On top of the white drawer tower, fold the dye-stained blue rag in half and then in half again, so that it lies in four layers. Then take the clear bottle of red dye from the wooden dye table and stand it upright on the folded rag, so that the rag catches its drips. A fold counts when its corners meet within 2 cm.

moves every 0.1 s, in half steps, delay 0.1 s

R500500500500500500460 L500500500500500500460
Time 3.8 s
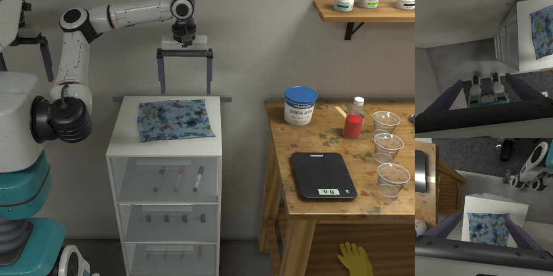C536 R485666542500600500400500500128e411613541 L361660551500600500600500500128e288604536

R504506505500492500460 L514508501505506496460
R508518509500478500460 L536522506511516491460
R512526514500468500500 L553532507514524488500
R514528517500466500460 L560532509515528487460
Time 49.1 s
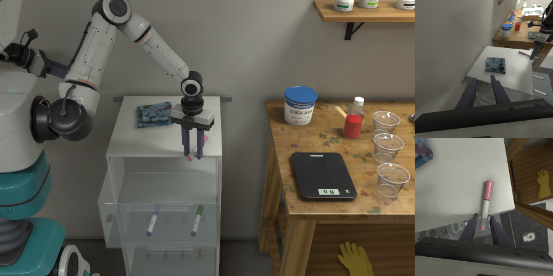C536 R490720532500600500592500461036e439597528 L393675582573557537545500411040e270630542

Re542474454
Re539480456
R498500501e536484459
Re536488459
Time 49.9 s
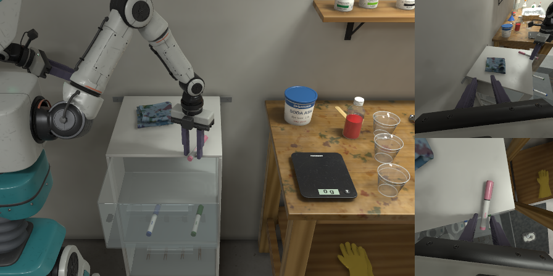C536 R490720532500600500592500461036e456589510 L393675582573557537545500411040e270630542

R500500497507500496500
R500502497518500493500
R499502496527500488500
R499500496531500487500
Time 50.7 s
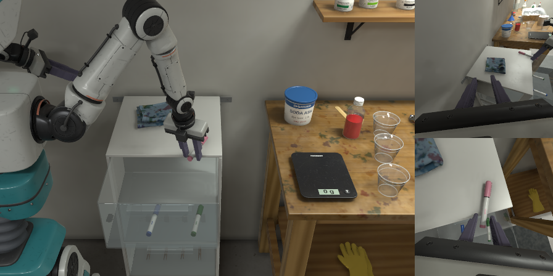C536 R490720530513595530592500461036e467586486 L393675582573557537545500411040e270630542

R493498504526498491500e498504523
R490500501528498492500e505512525
R497500497529500488500e516524525
R499498498532500486500e529538525
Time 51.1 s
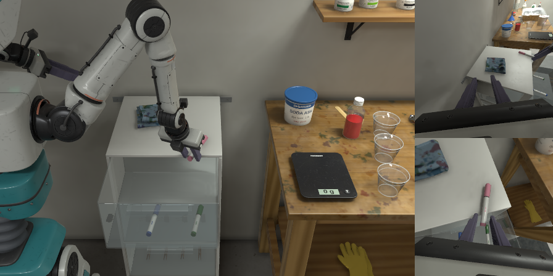C536 R489720530521584550592500461036e469589489 L393675582573557537546500411040e270630542

R500496500534500484500e541550523
R500498500532500486500e550562515
R503498500532500486500e555574506
R503498500534500484500
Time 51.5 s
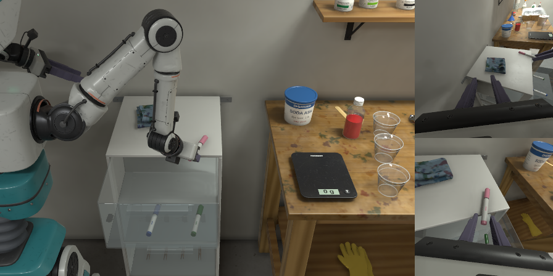C536 R489719529529567568592500461036e479602493 L393675582573557537546500411040e270629542

R503498500534500484500
R500498500534500484500
R500496500535500486500
R500496500532500486500
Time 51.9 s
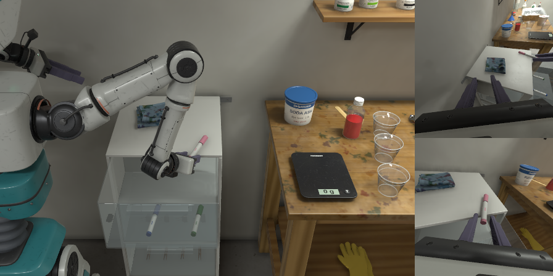C536 R489719529534547581592500461036e489617487 L393675582573557537545500411040e270630542

R499498498529500488500
R499498498525500489500
R499498498519500492500
R500500500512500495500
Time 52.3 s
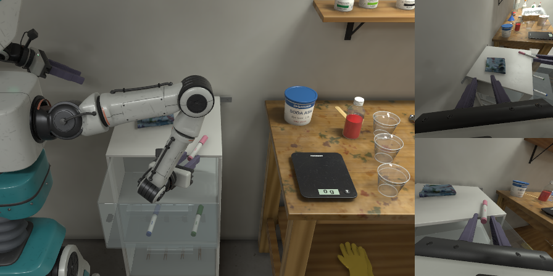C536 R489719529538525589592500461036e495634478 L393675582573557537545500411040e270630542

R500500500
hold
R500500500500500500500
R500500500500500500464
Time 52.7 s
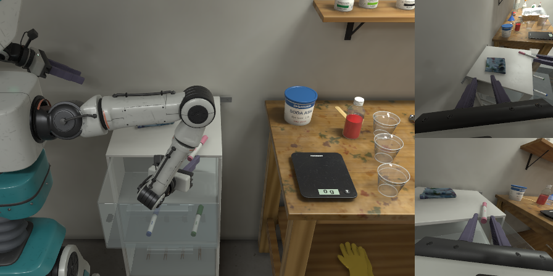C536 R489718529538519590592500461036e495638476 L393675582573557537546500411040e270630542

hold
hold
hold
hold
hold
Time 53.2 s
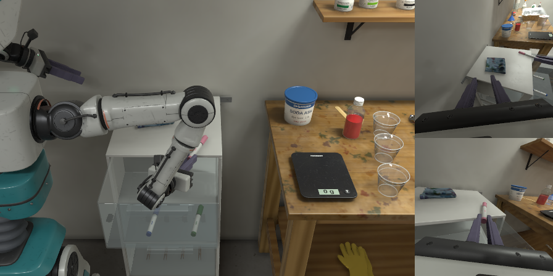C536 R489718529538519590592500461016e495638476 L393675582573557537546500411040e270630542

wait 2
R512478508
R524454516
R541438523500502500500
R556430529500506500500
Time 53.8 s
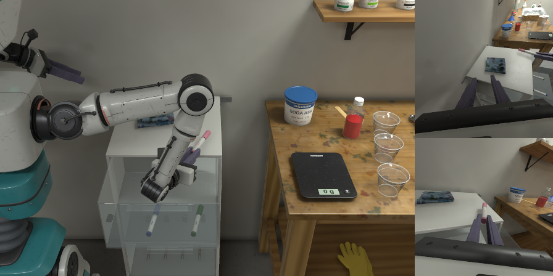C536 R492712531538520590592500461017e494632479 L393675582573557537546500411040e270630542

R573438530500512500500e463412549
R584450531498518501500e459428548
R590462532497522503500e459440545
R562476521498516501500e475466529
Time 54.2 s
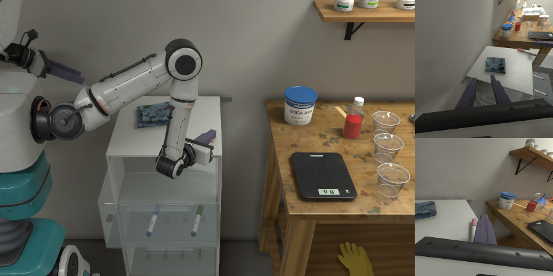C536 R509699538547521586588500452000e486613489 L393675582573557537546500411040e270630542

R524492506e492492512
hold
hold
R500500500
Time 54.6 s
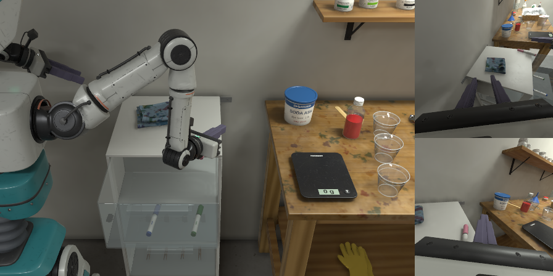C536 R514698540551522583585500448000e483608493 L393675582573557537546500411040e270630542

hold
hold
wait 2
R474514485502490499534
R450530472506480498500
